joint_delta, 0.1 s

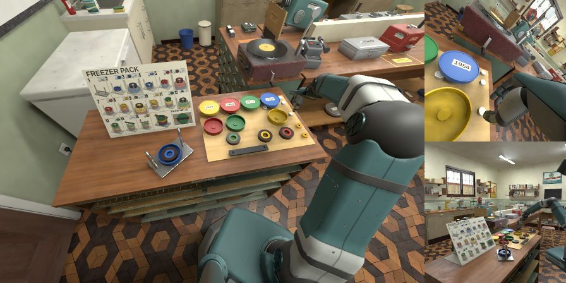R joints -10 33 85 25 0, 709 125 891, 0 0 -100, 99 17 0, 28, tips 15 26 124, 21 68 125, 4 68 125. Torso joints 481. Base. Head 30 56. Camera 2 208 1421, 49 28 -83, 49 -87 0

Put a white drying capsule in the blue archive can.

R499517513469500501t500500500i500500500m500499500 B500500500
